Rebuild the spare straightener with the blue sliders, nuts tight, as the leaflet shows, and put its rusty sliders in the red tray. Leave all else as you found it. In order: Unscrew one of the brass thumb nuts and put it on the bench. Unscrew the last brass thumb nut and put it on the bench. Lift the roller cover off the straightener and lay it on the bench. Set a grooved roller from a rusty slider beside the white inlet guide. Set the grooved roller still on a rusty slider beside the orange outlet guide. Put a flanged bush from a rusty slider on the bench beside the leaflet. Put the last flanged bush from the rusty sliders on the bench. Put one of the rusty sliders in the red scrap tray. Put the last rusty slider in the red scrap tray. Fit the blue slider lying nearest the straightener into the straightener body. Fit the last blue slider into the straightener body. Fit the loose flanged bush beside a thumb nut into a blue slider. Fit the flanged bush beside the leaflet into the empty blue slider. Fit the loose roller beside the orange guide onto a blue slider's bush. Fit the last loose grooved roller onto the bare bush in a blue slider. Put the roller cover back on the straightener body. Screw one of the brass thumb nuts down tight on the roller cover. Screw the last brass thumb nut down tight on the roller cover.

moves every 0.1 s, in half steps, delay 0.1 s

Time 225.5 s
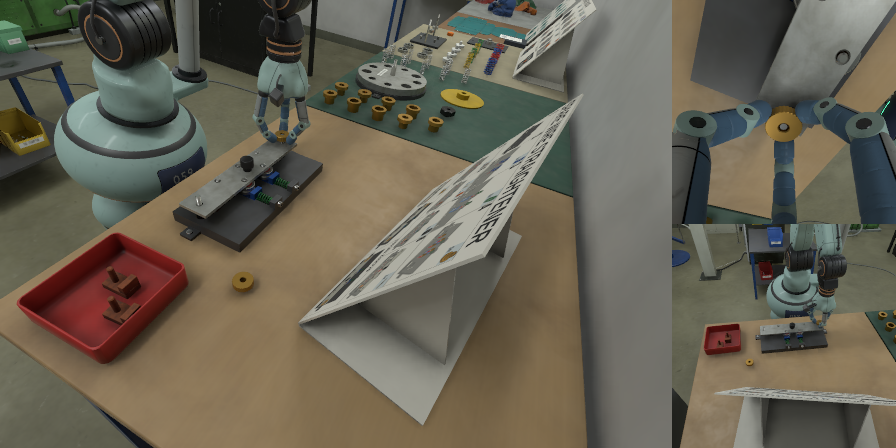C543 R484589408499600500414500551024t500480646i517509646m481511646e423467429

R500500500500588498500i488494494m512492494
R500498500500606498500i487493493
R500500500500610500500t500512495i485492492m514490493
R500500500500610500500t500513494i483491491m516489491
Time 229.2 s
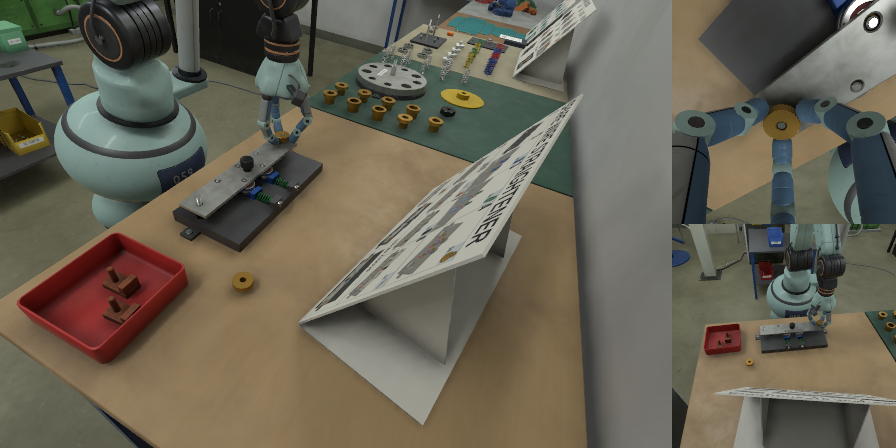C543 R483589408500600500400500508029t500477647i518510647m479510647e422467429

R498500502500394500500m499502500
R500500500500392500500
R500500498500392500500
R500500500500390500500
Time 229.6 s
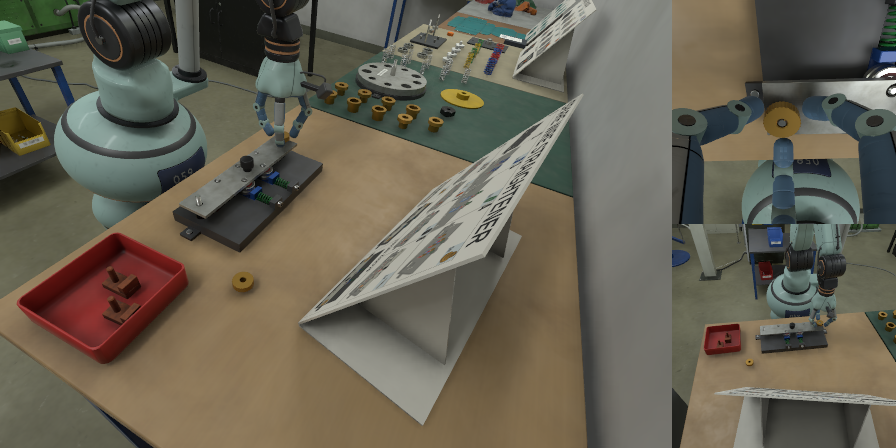C543 R483589408500600500421500439037t500473646i523513646m477513646e422467429

R500500500500388500500
R500500500502390500500
R500500500502392500500
R500500500500392500500
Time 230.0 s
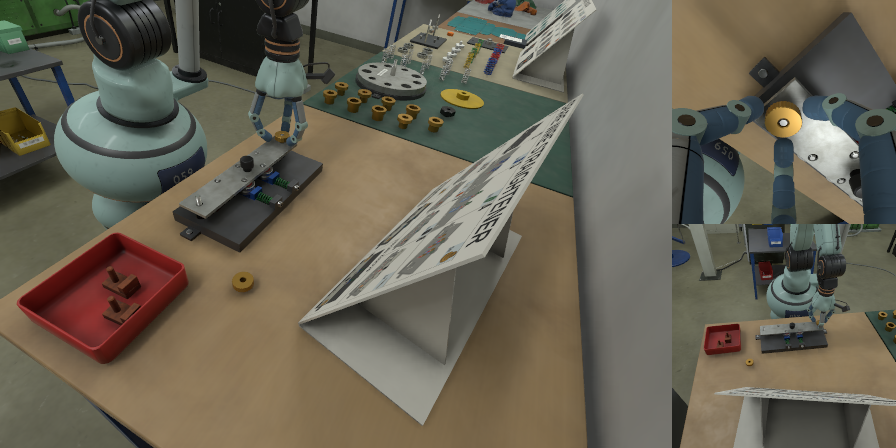C543 R483589408500600500493500400037t500473646i523513646m477513646e422467429

R500500500500390500500
R500500500500390500500
R500500500500390500500
R500500500500390500500
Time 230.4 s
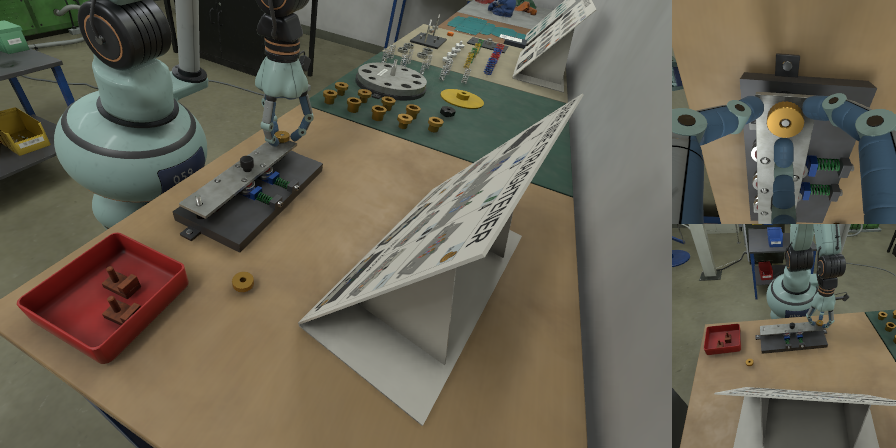C543 R483589408500600500569500427037t500473646i523513646m477513646e422467429

R500500500500390500500
R500500500500390500500
R500500500500390500500
R500500500500392500500
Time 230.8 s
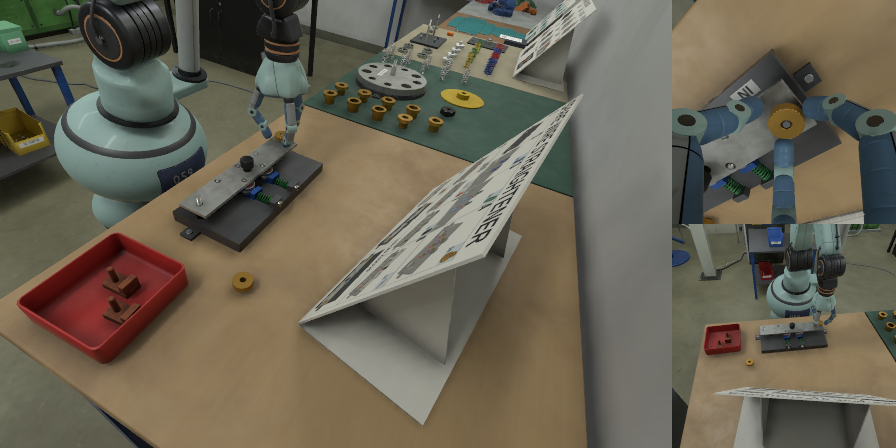C543 R483589408501600500600499503037t500473646i523513646m477513646e422467429

R500500500500392500500
R500500500500392500500
R500500500500390500500
R500500500500390500500
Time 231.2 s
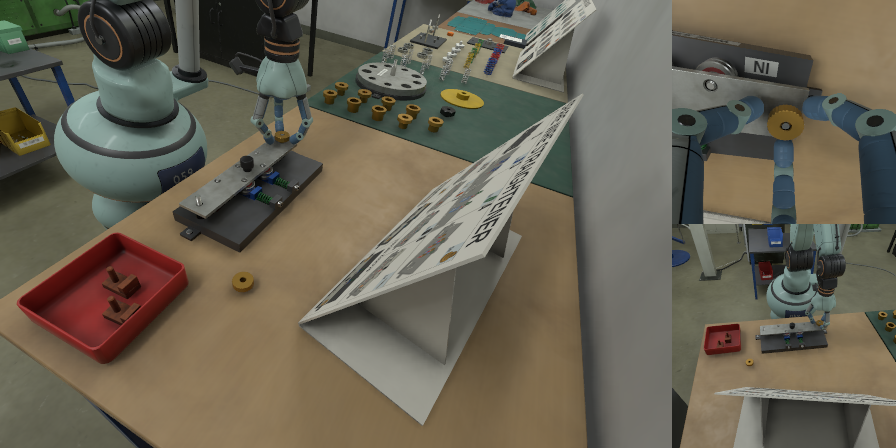C543 R483589408501600500565499576037t500473646i523513646m477513646e422467429

R500500500500390500500
R500500500500390500500
R500500500500390500500
R500500500500390500500
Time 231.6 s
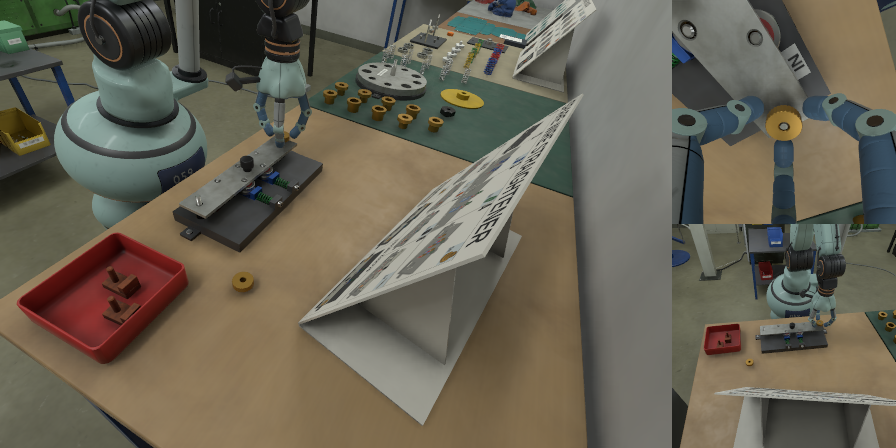C543 R483589408500600500488500599037t500473646i523513646m477513646e422467429

R500500500500392500500
R500500500500400498500
R500500500500438498500
R500500500500478500500
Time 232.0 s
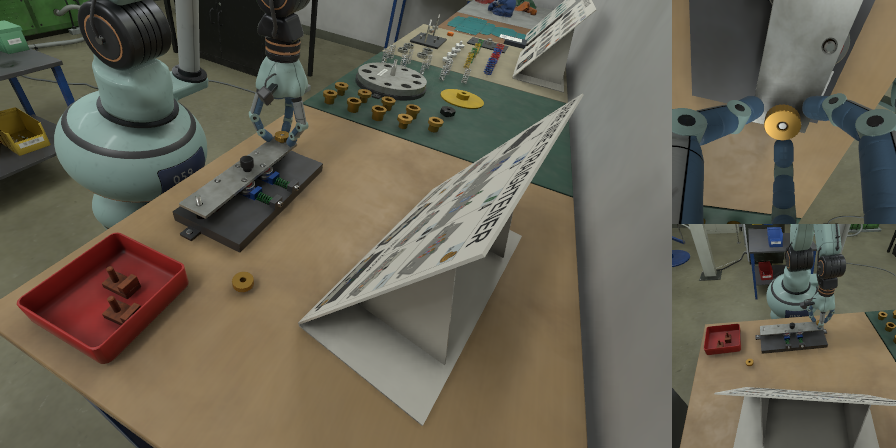C543 R483589408500600500419500559037t500473646i523513646m477513646e422467429

hold
hold
Rt500505500i496498500m504498500
hold
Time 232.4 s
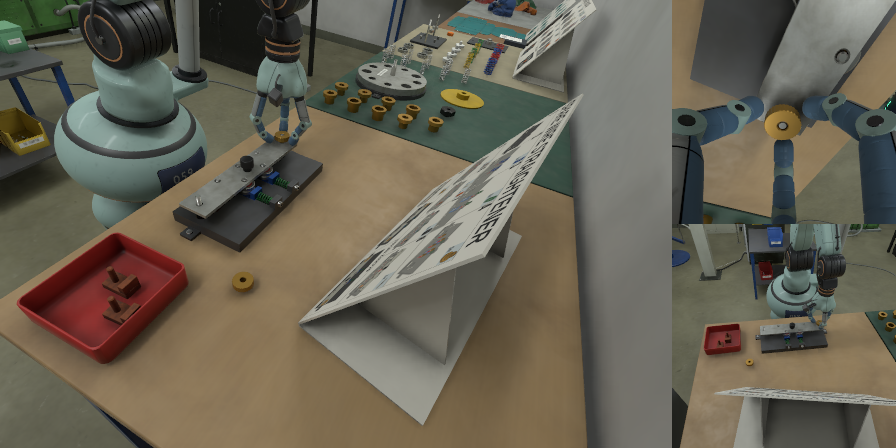C543 R483589408500600500414500551037t500473646i523513646m477513646e422467429

Ri496498500
Rt500505500i496498500m504498500
Rt500505500i496498500m504498500
Rt500499500i496498500m499500500
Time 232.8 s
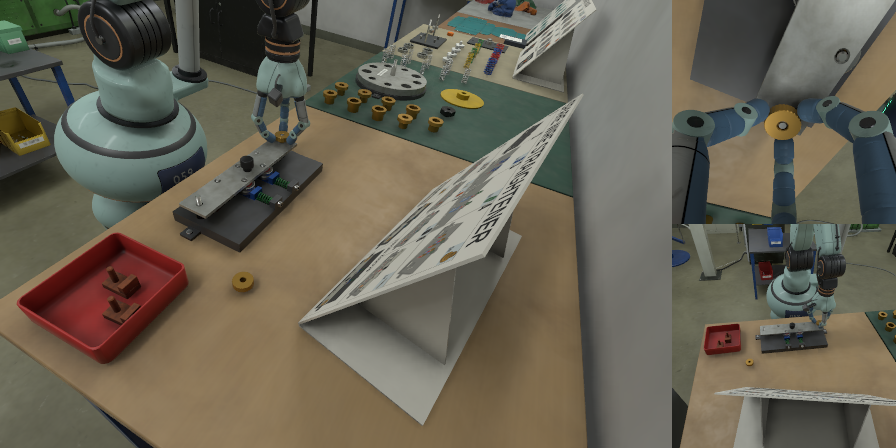C543 R483589408500600500414500551027t500479647i518510647m481511647e422467429

Rt500502499i499499499m502499499
Rt500507497i492496496m508495496
Rt500512495i488493493m514492493
hold
R500500500500508500500m513493494
R498498500498546500500
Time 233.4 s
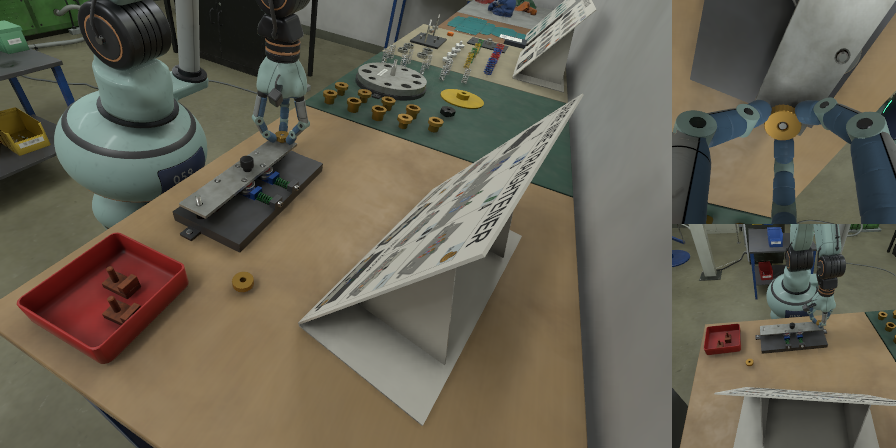C543 R483589408500600500414500552024t500480646i516509646m482511646e422467429

R498498500498588500500
R500500500500606500500t500511496i488494494m513491494
R500500500500610500500t500512495i486493493m514490493
R500500498500610500500t500513494i484492492m516489492
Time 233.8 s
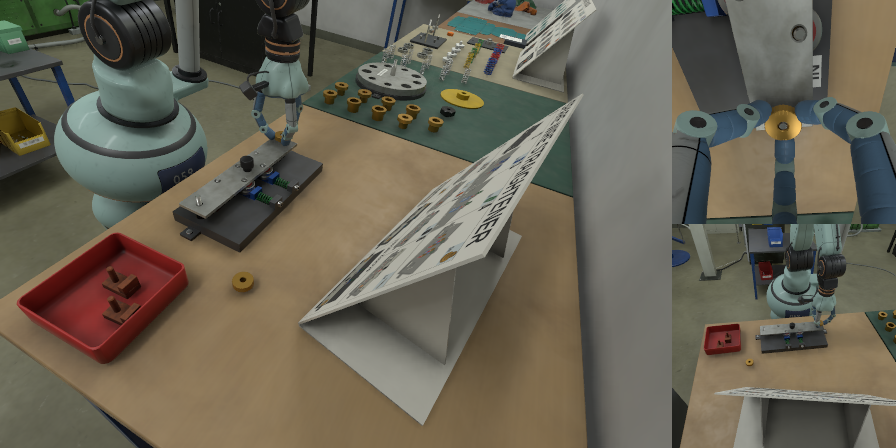C543 R483589408500600500462500593024t500480646i516509646m482511646e422467429

R500500498500612500500t500514494i483491491m517488491
R500498500500612500500
R500500500500610500500t500513494
R500500498500608500500
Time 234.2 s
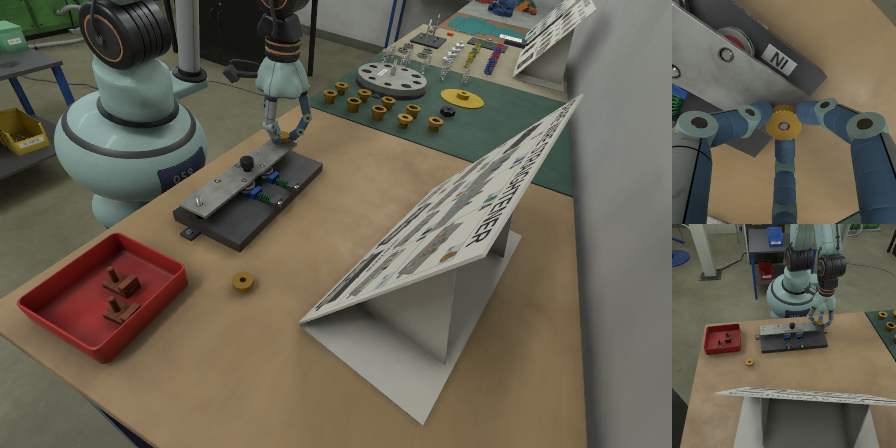C543 R483589408500600500545500589023t500481646i516510646m482511646e422467429

R500500498500608500500
R500500498500612500500
R500500498500610500500
R498500498500610500500
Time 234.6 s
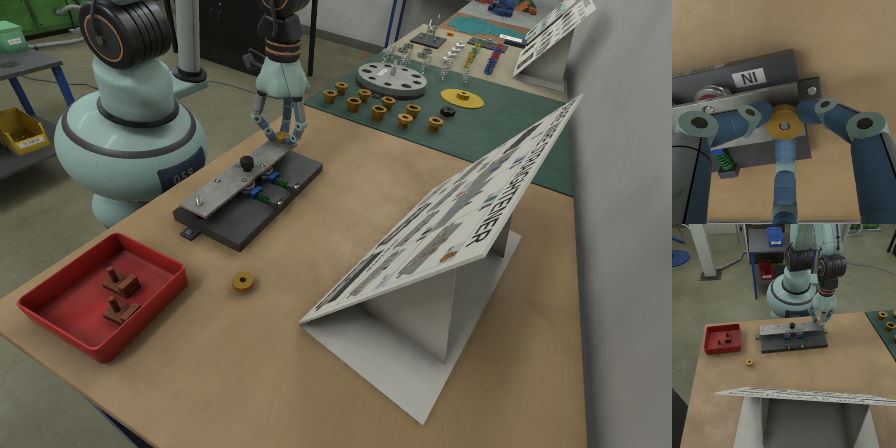C543 R483589408500600500596500527023t500481646i517510646m483511646e422467429

R498500498500610500500
R498500498500610500500
R498500498500610500500
R498500498500612500500m515487491
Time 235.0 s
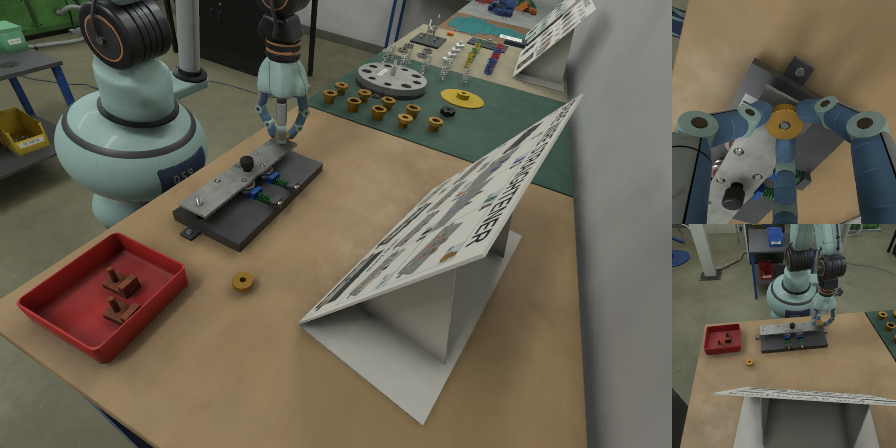C543 R484589408500600500585500447023t500481646i517509646m483511646e422467429

R498500498500610500500
R498500498500610500500
R498500498500610500500i481492490m514487491
R496500498500610500500
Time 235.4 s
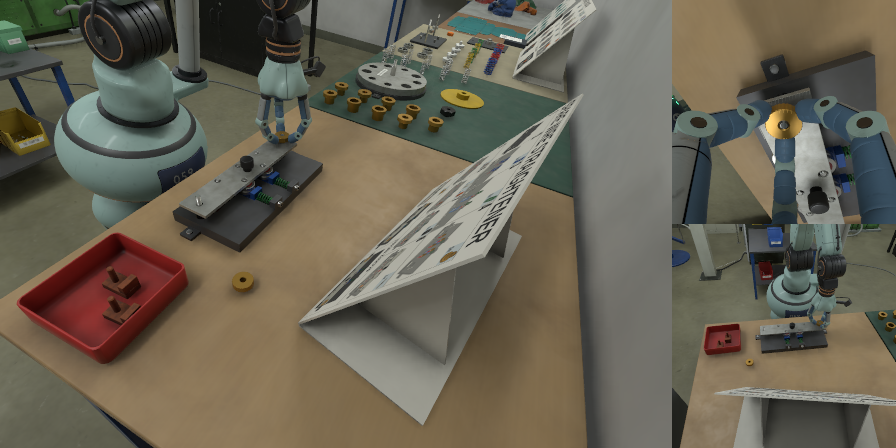C543 R484589408501600500517500401023t500480646i517509646m483511646e422467429

R496500498500610500500
R496500500500610502500
R498500500500610502500
R498500500498610500500
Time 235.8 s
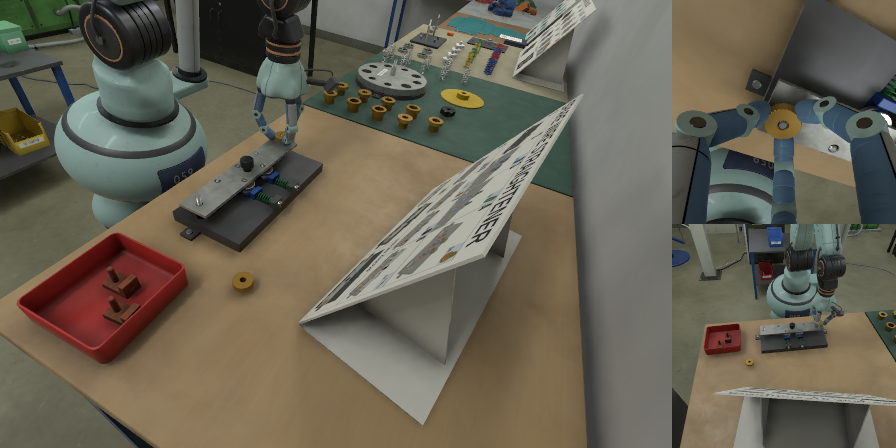C543 R484589408500600500438500422023t500480646i517509646m483510646e423467429

R498500500498610500500
R498500500500610500500
R498500500500602500500
R498500500500564500500
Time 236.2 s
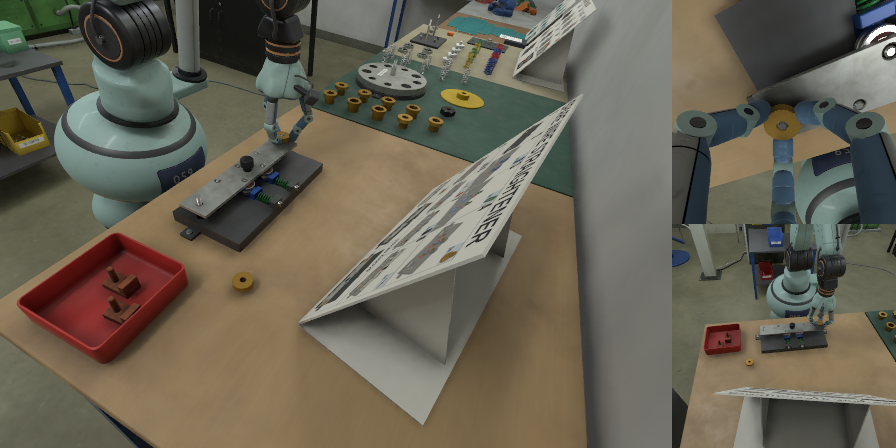C543 R483589408500600500400500493023t500480646i516509646m482509646e423467429

R498500500500522500500
hold
Ri484492491m517490491
Rt500511495i488494494m513492494
Rt500504498i496498498m504497498
R500500500500498500500t500499500i501501500m499500500
